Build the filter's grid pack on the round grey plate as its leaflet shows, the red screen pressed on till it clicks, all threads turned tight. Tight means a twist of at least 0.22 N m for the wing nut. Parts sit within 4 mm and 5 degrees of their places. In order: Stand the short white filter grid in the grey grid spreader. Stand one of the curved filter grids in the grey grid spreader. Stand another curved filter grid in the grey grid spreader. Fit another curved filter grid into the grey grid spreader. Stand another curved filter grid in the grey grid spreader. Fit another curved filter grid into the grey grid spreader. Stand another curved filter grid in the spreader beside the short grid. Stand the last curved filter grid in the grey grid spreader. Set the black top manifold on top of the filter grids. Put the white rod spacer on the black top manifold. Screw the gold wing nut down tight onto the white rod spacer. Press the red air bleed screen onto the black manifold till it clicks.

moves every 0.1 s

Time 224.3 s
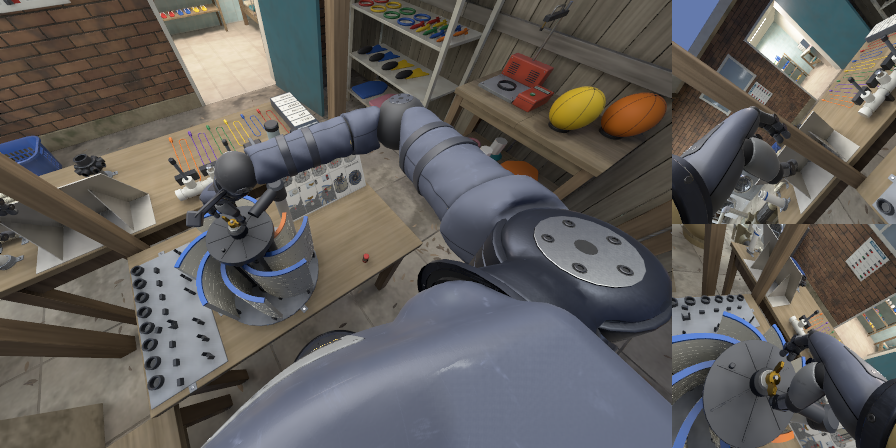C558 R429621330499600500411499545062t510507624i524584625m506584625r490540566l479539559e528564347 L316605317467586538518545413034t515478624i523429625m506429626r490460566l478461560e366543212 E470558

R475500486t504499500
R473500498t505501500
R476500511
R483499521t504504501
R495499527t503505501
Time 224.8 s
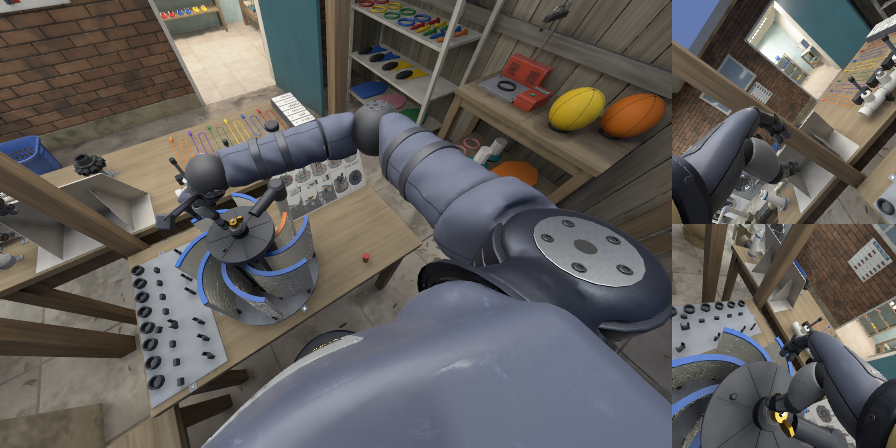C558 R418621331500600500410500545065t516504624i524584625m506584625r490540566l479539559e518565344 L316605317467586538518546413034t515478624i523429625m506429626r490460566l478461560e367543212 E470558

R507500527t501506501
R519501521e520497507
R527501512t497503500e525496508
R529501498t496501499
R525501486t495498499
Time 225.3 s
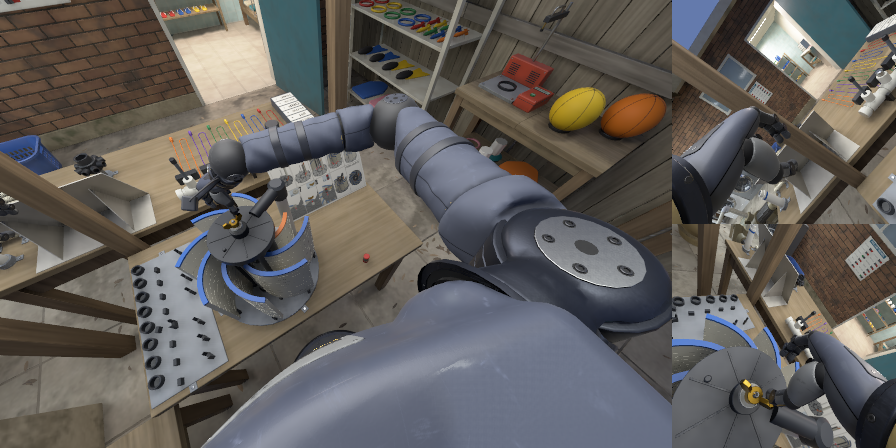C558 R427621339500600500411500545056t517513625i524584625m506584625r490540566l479539559e528564346 L316605317467586538518545413034t515478624i523429625m506429626r490460566l478461560e367543212 E470558

R514500476t496496499
R504500473t498495500
R499500481t500495500
Rt502496500
R499500499
